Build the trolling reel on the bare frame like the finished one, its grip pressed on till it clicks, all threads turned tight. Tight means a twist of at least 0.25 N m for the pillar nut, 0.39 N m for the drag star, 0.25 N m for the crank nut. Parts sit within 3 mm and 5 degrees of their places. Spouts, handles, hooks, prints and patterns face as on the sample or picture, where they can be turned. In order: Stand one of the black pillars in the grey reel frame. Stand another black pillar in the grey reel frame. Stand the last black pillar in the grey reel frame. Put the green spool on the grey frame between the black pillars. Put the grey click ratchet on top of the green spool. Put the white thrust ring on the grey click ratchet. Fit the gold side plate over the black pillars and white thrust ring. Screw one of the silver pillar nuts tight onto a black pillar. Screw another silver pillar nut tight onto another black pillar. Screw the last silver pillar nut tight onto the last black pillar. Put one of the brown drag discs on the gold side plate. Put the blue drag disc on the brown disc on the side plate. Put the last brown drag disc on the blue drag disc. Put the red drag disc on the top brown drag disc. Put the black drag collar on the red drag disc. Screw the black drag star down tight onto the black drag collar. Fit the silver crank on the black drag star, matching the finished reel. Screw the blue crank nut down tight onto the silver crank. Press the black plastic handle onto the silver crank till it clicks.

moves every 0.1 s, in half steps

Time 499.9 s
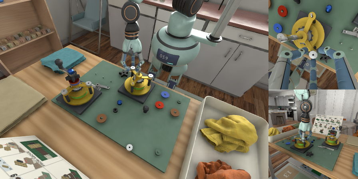C549 R505608384511598482412517545034t500475647i522513647m478512646e532469414

R500500500487392520500
R500500500489390522500
R500500500489390522500
R500500500489392520500
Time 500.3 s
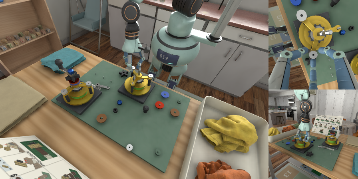C549 R505608384510598482407503463034t500475647i522513647m478512646e532469415

R500500500489390520500
R500500500489392520500
R500500500489390520500
R500500500489392520500
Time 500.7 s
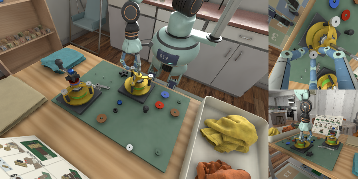C549 R505608384511598482464487407034t500475647i522513647m478512646e532469414

R500500500487392520500
R500500500487390520500
R500500500489390522500
R500500500489390522500
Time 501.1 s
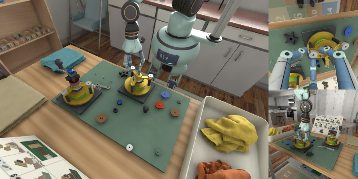C549 R505608384510598482545479413034t500475647i522513647m478512646e532469415

R500500500493390521500
R500500498499392522500t500506500i495497500m504498500
R500500498501406521500
R502500498505428515500t500506499m504498500
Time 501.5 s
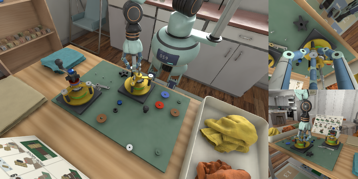C549 R505608384508599488594489469026t500480647i518511647m481511646e533469413

R502502500504462509500t500504499i496497499m504498500
R500502500502492502500t500504498i495497498m504498498
R500502500501528496500t500511495i487492493m512493494
R500502500503558495500t500519491i478487486m521488487
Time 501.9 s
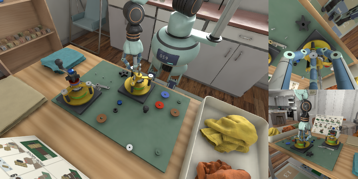C549 R505609384506599490593490464020t500482646i515509646m484510646e534469413

R500500500504584491500t500520490i476486484m523486485
R500500500505600489500t500520489i476486483m523485484
R500500500507610487500t500519490i476487484m521486485
R500498500507612487500t500518490i477487485m520486486
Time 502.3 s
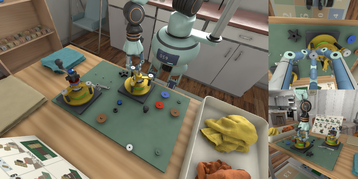C549 R505609384506599490541488410018t500483645i515509646m486510645e534469413

R500500500507612487500t500517491
R500500500507610487500
R500498500505612487500
R500498500505610487500
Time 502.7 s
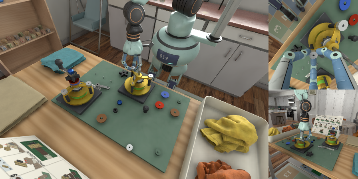C549 R505609384506599490460493409018t500483646i515509646m486509644e534469413

R500500500507612487500t500518490i476487483m519486487
R500500500507610487500
R500498500505612487500
R500498500505610489500t500520489i474487482m519486487
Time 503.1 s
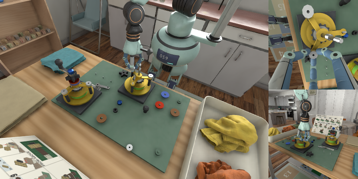C549 R505609384506599490405503469018t500483646i516508646m486509644e534469413

R500498500507610487500
R500498500505610487500t500521488i473487481m520486487
R500498500505610487500
R500498500507610487500
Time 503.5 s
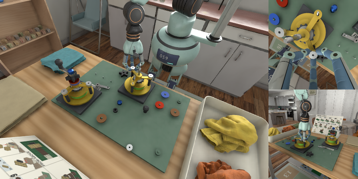C549 R505609384506599490414511550018t500483646i515508645m486508644e534469413

R500498500507612487500t500522488
R500498500505612489500
R500498500505612489500t500523487i474486482m522486486
R502498500505612487500
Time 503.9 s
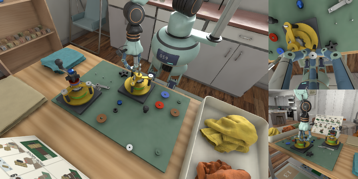C549 R505609384506599490482511598018t500482646i514509645m485507644e534469413

R502498498507612487500t500523487i476486483m523487486
R500498498507610487500
R500498500505610487500t500522488i477486484m522488486
R502498500505606489500
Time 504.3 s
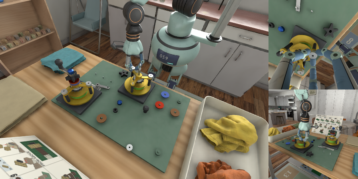C549 R505609384506599490560504580018t500483646i513509645m484508645e534469413

R502498498504592491500t500520489i479486486m522488487
R500498500504572491500t500515492i484490490m516491491
R500498500500540492500t500505497i494496497m506496497
R500496500493514494500t500499500i500501500m499500500
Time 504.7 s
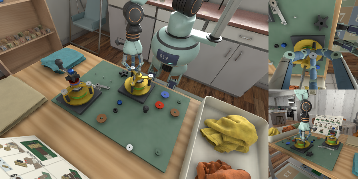C549 R505609384508599488589499546020t500482646i515509645m484509646e533469413

R500496502489502493500t500497500i502502500m497501500
R500498500489498493500t500496500i503503500m496502500
hold
R500500500498500500500m499501500
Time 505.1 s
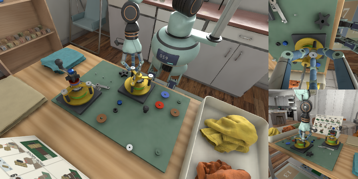C549 R505608384511598482589498546027t500478646i517511645m481510646e532469414

Rt500498500i501501500m499501500
Rt500498500i502500501m499501500
Ri503501501
Rm498501501
R500500500500496502500
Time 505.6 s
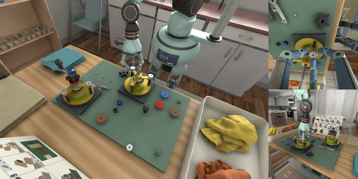C549 R505608384511598482589499546032t500476646i520512646m479512646e532469414

R500500500497472505500
R500500500493444511500t500499500
R498500500493418515500
R500500500490400518500
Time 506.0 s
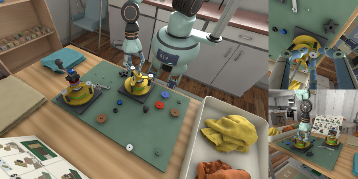C549 R505608384511598482556509582033t500475646i521513646m479512647e532469414

R500500500487394520500
R500500500489392522500
R500500500489390522500
R500500500489390520500
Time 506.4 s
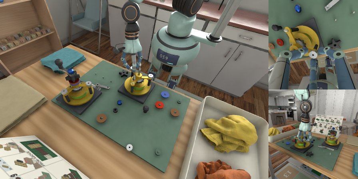C549 R505608384510598482476520595034t500475646i521513646m479512647e532469414

R500500500487392520500
R500500500487392520500
R500500500489390520500
R500500500489392520500
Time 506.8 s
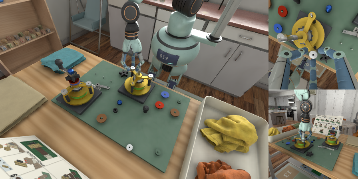C549 R505608384511598482412518544034t500475646i521513646m479512647e532469414

R500500500487390520500
R500500500487392520500
R500500500489392522500
R500500500489390522500
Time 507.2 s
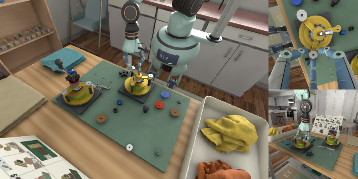C549 R505608384510598482407503464034t500475646i521513646m479512647e532469414

R500500500489392520500
R500500500489392520500
R500500500489392520500
R500500500489390520500
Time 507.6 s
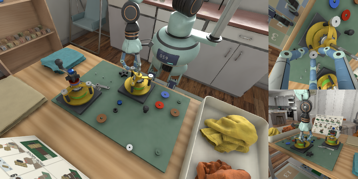C549 R505608384511598482464487408034t500475646i521513646m479512647e532469414

R500500500487392520500
R500500500487390522500
R500500500489390522500
R500500500491390523500
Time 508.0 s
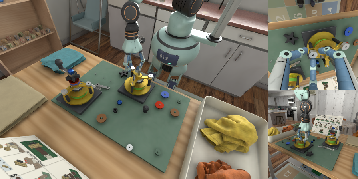C549 R505608384510598482546479413034t500475646i521513646m479512647e532469414

R500500500493390521500
R500500498497392522500t500504500i497498500m505498500
R500500498502408519500
R502500498505432515500m505498500
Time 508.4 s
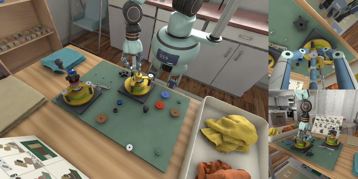C549 R505608383508599488594489468027t500478646i519511646m482511647e533469413

R502502498504462509500t500504501i497498501m504498500
R500502500502492502500t500504501i497498501
R500502502501526496500t500506498i493496497m508495496
R500502502503556495500t500515492i481489488m520488487
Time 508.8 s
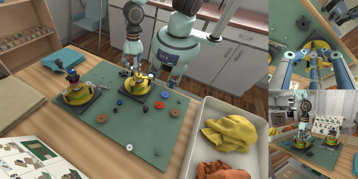C549 R505609383506599489593490465021t500481647i516510646m484510647e534469413

R500502500506584491500t500516490i479488486m522486485
R500500500507602489500t500513493i483490490m520487488
R500498500507610487500t500513493i481491489m519486488
R500498500505612487500t500518491i476488484m524483483
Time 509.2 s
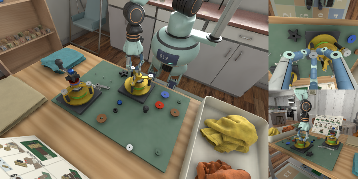C549 R505609383506599490542488410019t500482645i516508646m487510645e534469412

R502500502505612487500t500521489i472487481m526481480
R502498502507612487500t500521488i472487480
R502498500507612487500
R502498500507612487500t500520489i472487481m525481481
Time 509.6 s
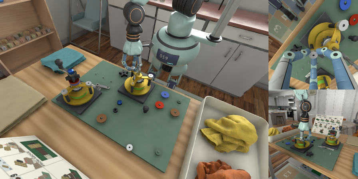C549 R505609383506599490460493409018t500483645i516508646m487510645e534469412

R502498500505612487500
R502498500505610487500
R502498500505614485500t500519489i472488481m524482482
R502498498507612485500
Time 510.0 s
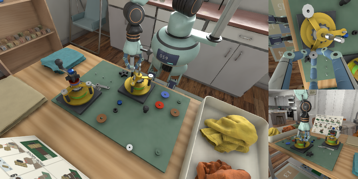C549 R505609384506599490405503470018t500483645i516508646m487509645e534469413

R502498498507612487500
R500498498505610489500
R500498498505612487500t500521488i471489480m523481482
R500498498505610487500
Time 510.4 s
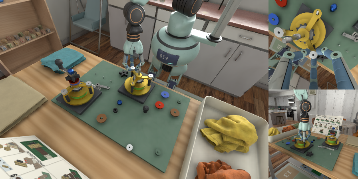C549 R505609384506599490409509541018t500482645i516508645m487509644e534469412

R500498498505610487500
R500498498505610487500t500522487i471489480m525481481
R500498498505612487500
R500498498505610487500
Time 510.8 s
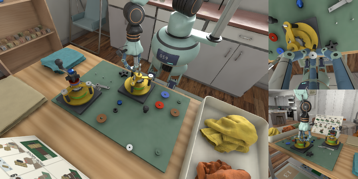C549 R505609384506599490481511597018t500482646i514508644m486507645e534469412

R500498498505612487500t500523486i472488481
R500498498507614487500m527482480
R500498498507610489500i473487482
R500498498505608489500i474487482m528483479
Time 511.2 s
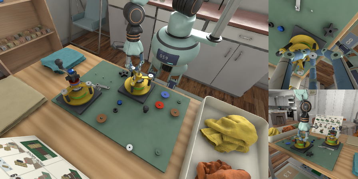C549 R506609384506599490561504579018t500482645i513509644m485507646e534469412

R500498498505594489500
R498498500504572491500t500518491i480490488m522486486
R498496500497540493500t500506497i493496497m508495496
R500496500491512494500t500499500i501500500m499500500
